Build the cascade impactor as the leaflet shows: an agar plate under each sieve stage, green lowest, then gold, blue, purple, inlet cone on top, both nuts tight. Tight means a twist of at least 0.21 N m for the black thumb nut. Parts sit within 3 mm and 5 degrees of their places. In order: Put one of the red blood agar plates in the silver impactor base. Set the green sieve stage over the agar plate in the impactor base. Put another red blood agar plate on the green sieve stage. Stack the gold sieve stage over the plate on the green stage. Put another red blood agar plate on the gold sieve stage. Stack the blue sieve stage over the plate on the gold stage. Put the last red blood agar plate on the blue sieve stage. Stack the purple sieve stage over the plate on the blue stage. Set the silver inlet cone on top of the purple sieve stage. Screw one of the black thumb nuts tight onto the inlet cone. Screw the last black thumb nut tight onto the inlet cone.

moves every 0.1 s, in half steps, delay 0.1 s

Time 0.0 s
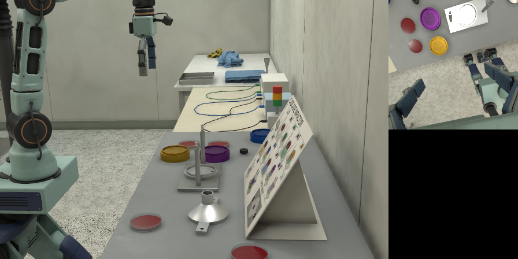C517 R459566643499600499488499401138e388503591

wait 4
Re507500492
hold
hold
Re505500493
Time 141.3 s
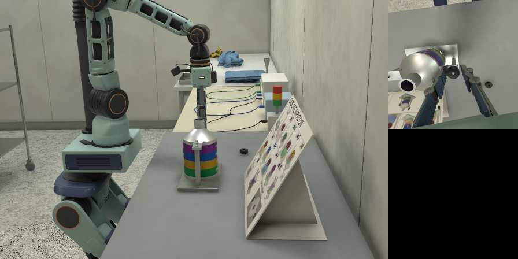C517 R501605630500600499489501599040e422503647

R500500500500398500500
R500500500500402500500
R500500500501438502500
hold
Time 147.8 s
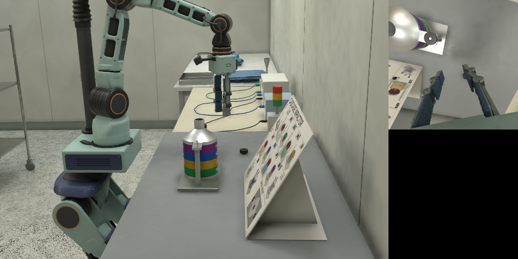C517 R522600648500600499457500590050e442505670

R540540534502462499500
R537546533500462500500e547524543
R534550532500462500500e545526544
R533552530502464499500e544528542
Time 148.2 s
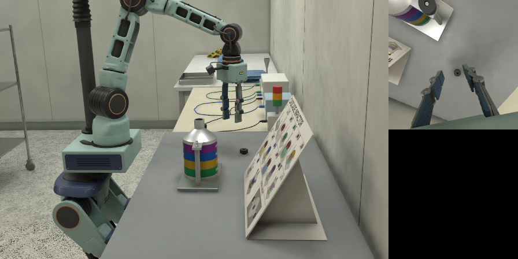C517 R530609655500600499433500574050e453511679

R532558526502464499500e543530539
R529560526499468498500e541534540
R525560523501472497500e538532534
R518556518502478499500e533530530
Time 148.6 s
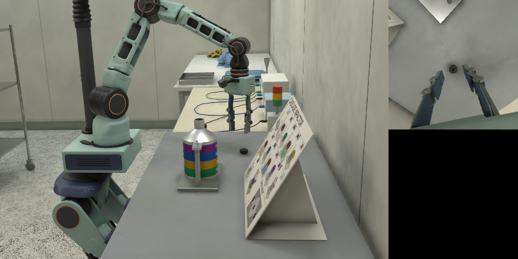C517 R537622661500600499416500555050e462518688

R511552508500486500500e528528528
R507540505e519520519
R502526504e511512508
R500514500
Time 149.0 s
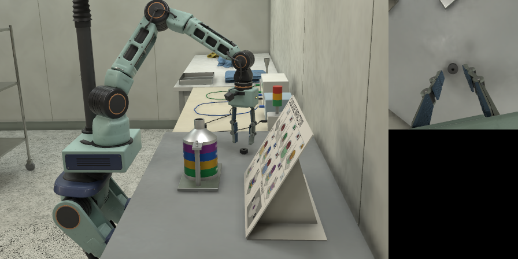C517 R540632663500600499412500547050e467523692

hold
hold
hold
R502514499502498499496
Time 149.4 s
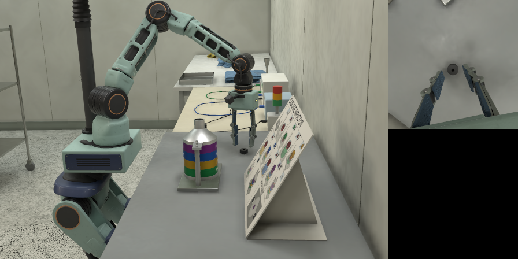C517 R540633663500600500412500547050e467523692

R502528499e514516511
R502530499500500500500e515520520
R500524500e512518519
R500514500
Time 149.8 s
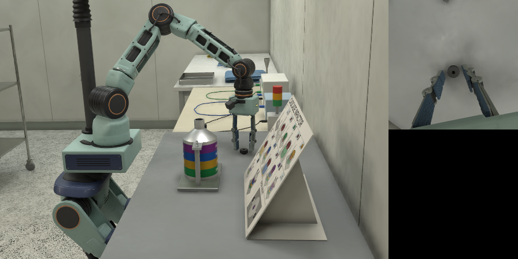C517 R540638663500600500412500547046e470526694

hold
R500500500
hold
R500500500500500500479
hold
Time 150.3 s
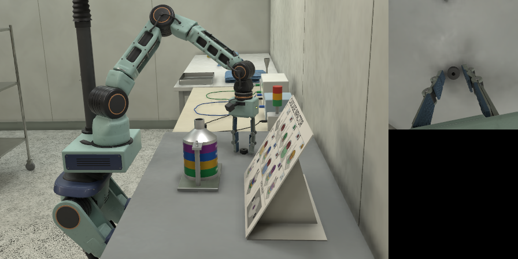C517 R540640663500600500412500547046e471527695

hold
hold
hold
hold
R500500500500500500494
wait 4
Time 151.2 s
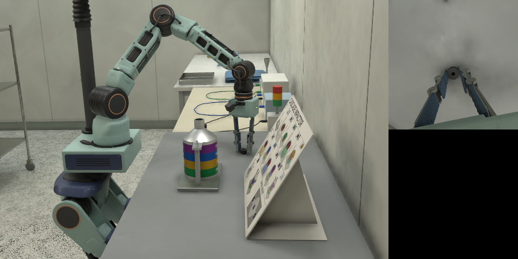C517 R540640663500600500412500547029e471527695

hold
hold
hold
R499484498
R496464493
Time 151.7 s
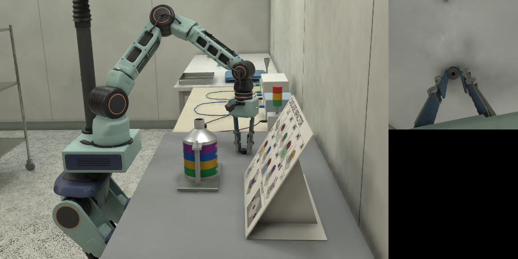C517 R540639663500600500412500547029e470527695

R491442482500492500500
R484430468500482500500
R475418452500472500500e460454453
R468416442501464502500e456452444
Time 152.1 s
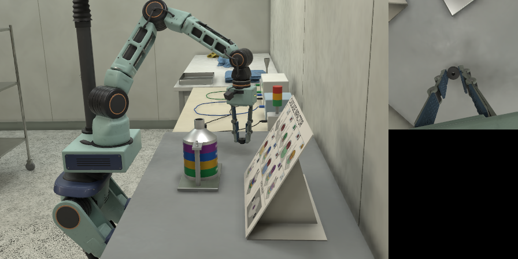C517 R536624656501600500406501535029e463519689

R464420435499462503500e458458445
R464428435499462503500e460464449
R466434434498462501500e460470449
R467440436500462500500e464474451
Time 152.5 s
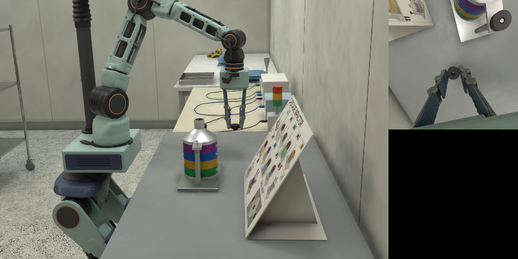C517 R529608642501600500400501507029e453510677

R465444437501462502500e465478453
R465446437499462503500e468482456
R464450435498462501500
R464454435498462501500
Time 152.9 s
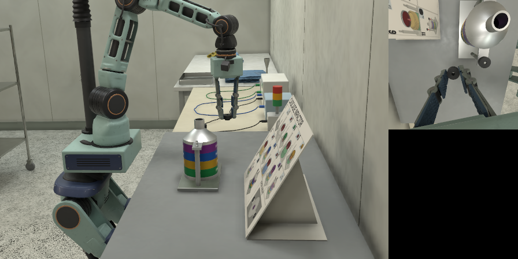C517 R521596628501600500402501478029e445506667

R463458432500460500500
R461460428501462502500
R456466424499462503500
R455474422498462501500
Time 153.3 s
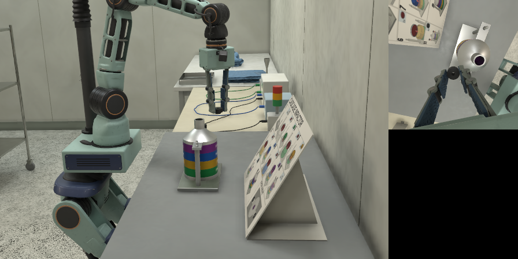C517 R512587613500600500413501451029e440504661

R452488415500462500500
R450504411500462500500
R453522418498466501500e538508503
R460536431498472501500e552514509
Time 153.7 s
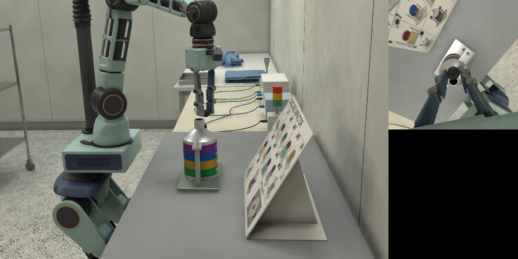C517 R501588594501600501430501429029e443505659

R471546448498480501500e547514503
R480546465498488501500e538512500
R491536482e530510507
R496528493e522508509
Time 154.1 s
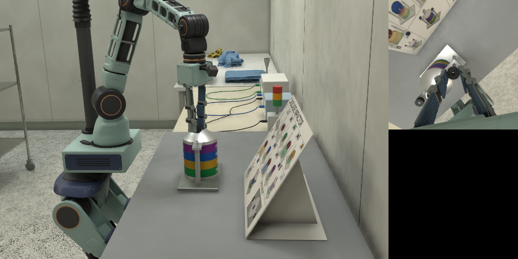C517 R496596586500600501437501422029e451507659

R499514498e512504505
hold
hold
R500500500
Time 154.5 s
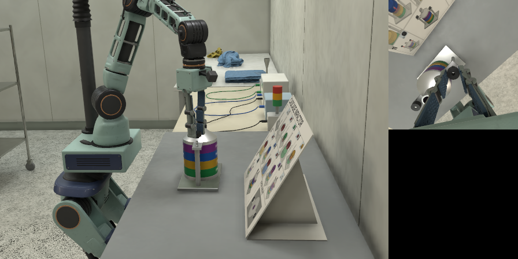C517 R496599586500600500437500422029e454508660

hold
R500504500
R502508499
R502510499
R500512500
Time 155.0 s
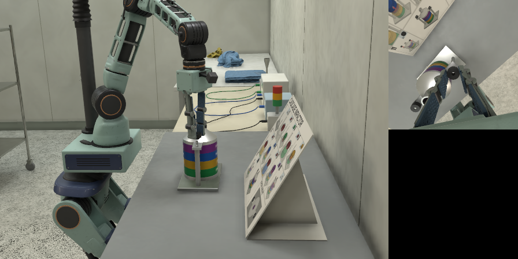C517 R496600586500600500437500422029e455509660

R500510500
R500510500
R500510500
R500510500
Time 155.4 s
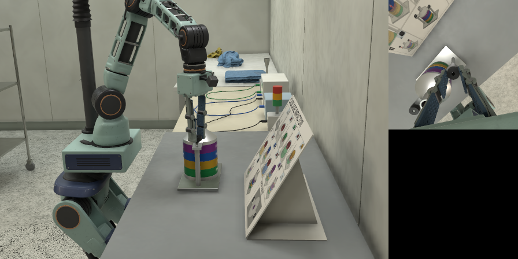C517 R496603586500600500437500422029e456509660

R500510500
R500510500
hold
R500504500
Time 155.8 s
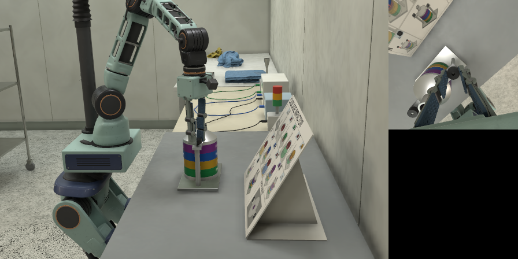C517 R496604586500600500437500422029e457509660

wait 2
R500504500500520500500
R500504500500558500500
R500504500500586500500
R500504500500596500500
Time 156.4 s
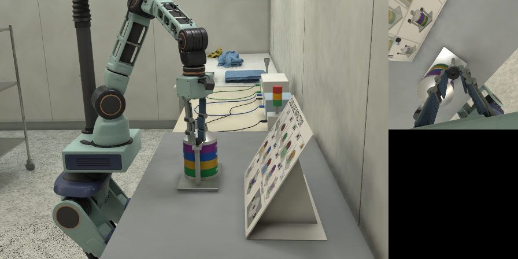C517 R496604586501600500418501443029e461512663

R500504500500596500500
R500504500499598503500
R500504500499596503500
R500504500500596500500
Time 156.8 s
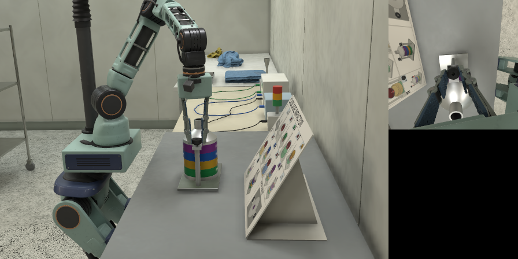C517 R496604586500600500401500511029e472519669

R500504500500596500500
R500504500500596500500
R500504500498596501500
R500504500498598501500
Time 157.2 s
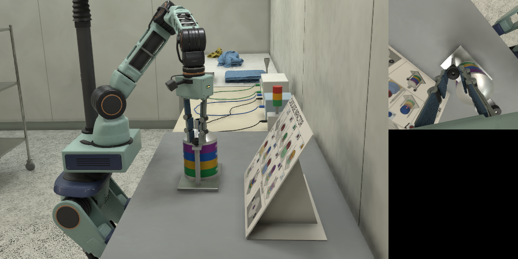C517 R496604586501600500432501574029e481527672

R502504499501596502500
R502504499500598500500
R502504499498596501500
R502504499498596501500
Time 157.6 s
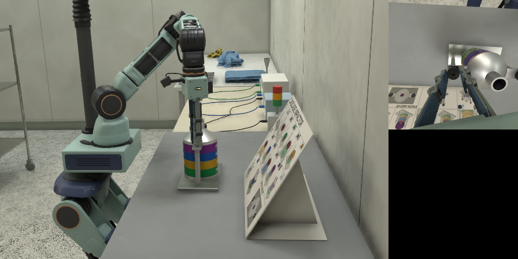C517 R496604586501600500489500599029e488534673

R501504497500596500500
R501504497500596500500
R501504497498596501500
R501504497499596503500
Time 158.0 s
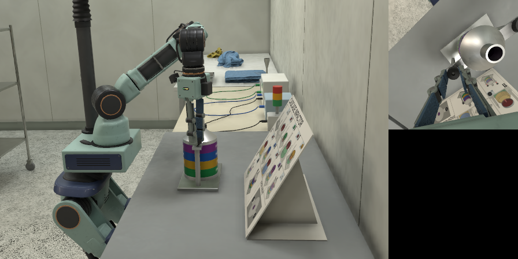C517 R496604586501600500564499577029e496545673

R501504497498566501500
R501504497498530501500
hold
hold
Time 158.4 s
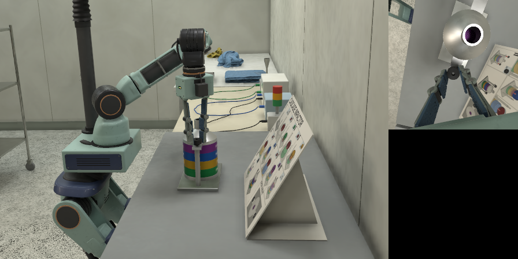C517 R496604586501600499589500546029e499549673

R499502498500496500511
R499500498501486502500e487480500
R499500498501450502500e470452502
R502498499500410500500
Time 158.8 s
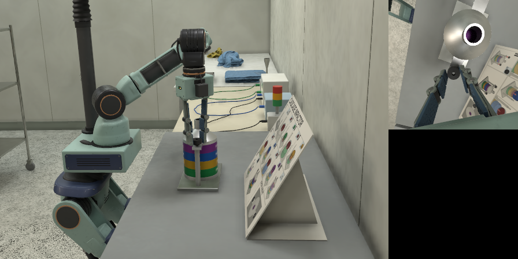C517 R496605586500600500587500550037e497547673

R500498500500392500500
R501498502500390500500
R500498500500392500500e458452497
R500498500500392500500
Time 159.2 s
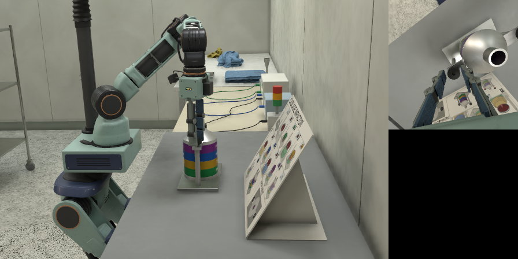C517 R496604586500600500520500598040e486531673

R501500502500390500500
R501498502502388499500
R500498500502390499500e453458484
R499500498500392500500
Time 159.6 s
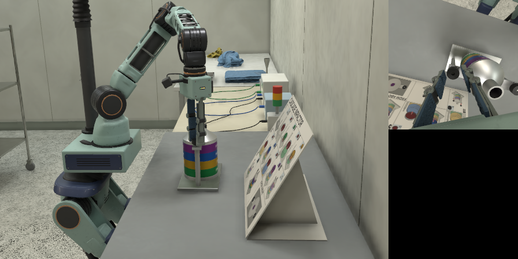C517 R496604586500600500449500586040e477523671

R500500500500390500500e454466481
R500498500500390500500
R500500500500392500500
R500500500500390500500
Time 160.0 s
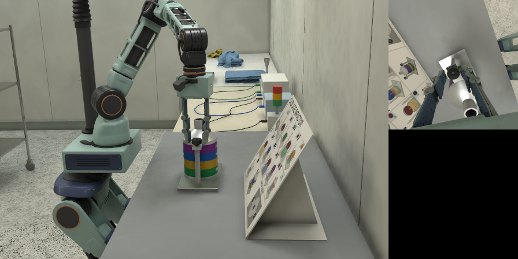C517 R496604586500600500401500511040e464514665

R500500500500390500500
R501500502502392499500
R500500500500392500500e477488482
R500498500500390500500e496498497
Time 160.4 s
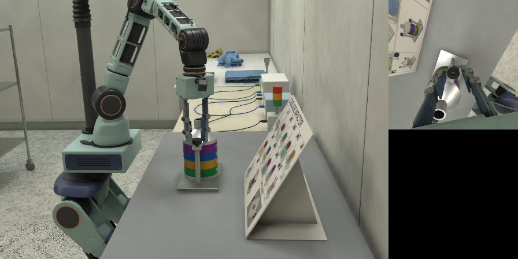C517 R496604586500600500419500442040e457510660

R501500502501390502500e499500498
R500500500501390502500e499500498
R499500498500390500500e500500500
R500500500500392500500e501500502
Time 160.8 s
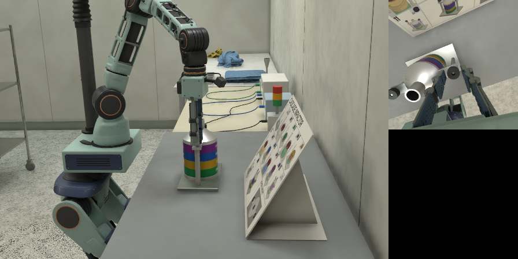C517 R496604586500600500498500400040e456509660

R500500500500388500500e503502501
R500500500500390500500e502500499
R500500500500390500500e503502501
R500500500501390502500e495498496
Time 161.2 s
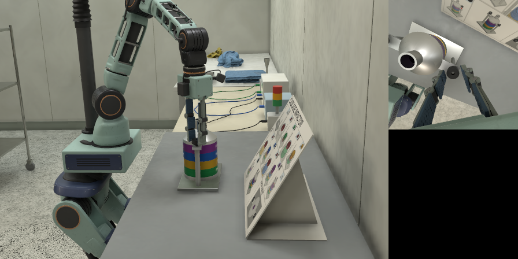C517 R496604586500600500573500431040e456509660

R500500500501390502500e492498493
R500500500500398500500
R501500502500436500500
R499500498500476500500
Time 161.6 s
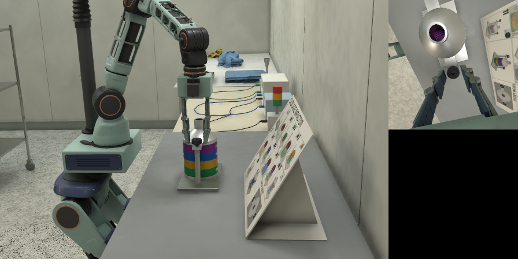C517 R496604586500600500600500501040e453508658

hold
R500500500
R500500500500502500485
R500500500500504500500
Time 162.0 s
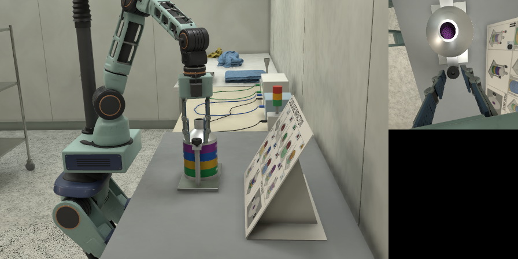C517 R496604586500600500600500505040e453508658

R500500500500514500500
R500500500500544500500
R500500500500574500500
R500500500500588500494
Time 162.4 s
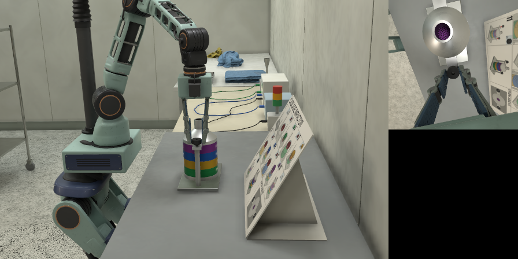C517 R496604586500600500599500489029e455509659

R500500500500592500500
R501500502498592501500
R501500502498592501500
R500500500500592500500
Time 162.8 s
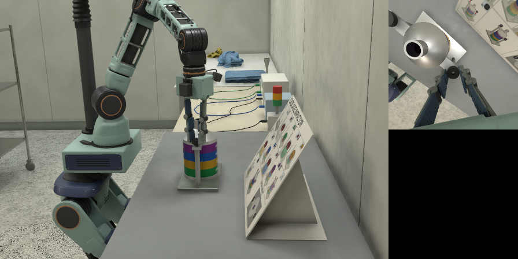C517 R496604586500600500564500423029e465514665

R502500499500592500500
R502500499498592501500
R502500499498592501500
R502500499498592501500
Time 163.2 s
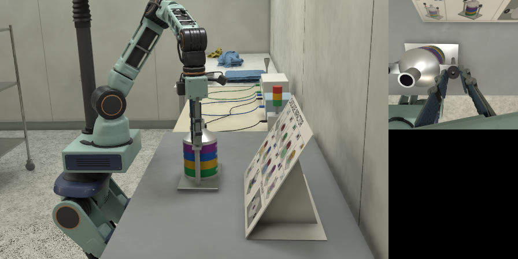C517 R496604586500600500508500400029e472519669

R502500499498592501500
R502500499498592501500
R501500497497590499500
R501500497499592498500
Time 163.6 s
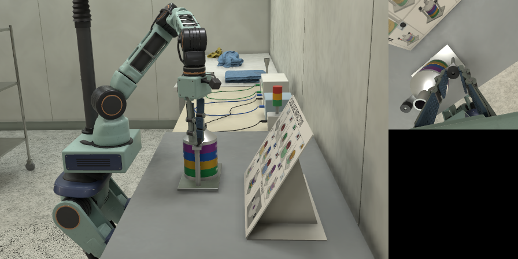C517 R496604586500600500442500419029e481527672

R499500498500592500500
R499500498498592501500
R499500498498590501500
R499500498498590501500
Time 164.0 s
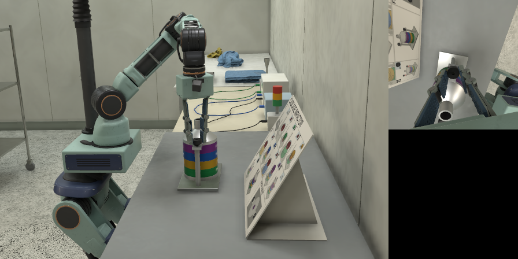C517 R496604586500600500403500475029e488535674

R499500498500592500500
R499502498500592500500
R499502498500592500500
R499502498498592501500
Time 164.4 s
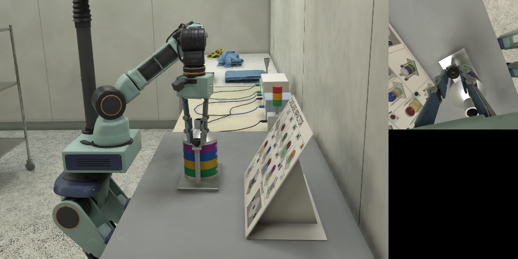C517 R496604586501600500414500551029e496544673

R499500498498592501500
R497500499498592501500
R497500499500592500500
R497500499500592500500
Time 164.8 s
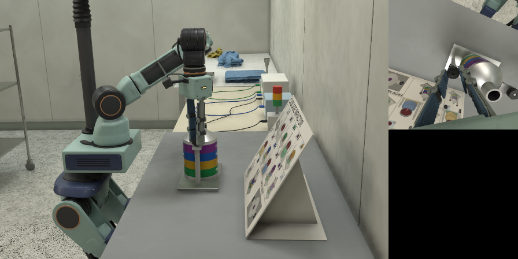C517 R496604586500600500466500594029e500552672

R497500499499592503500
R497500499501592502500
R497500499500594500500
R497500499498592501500
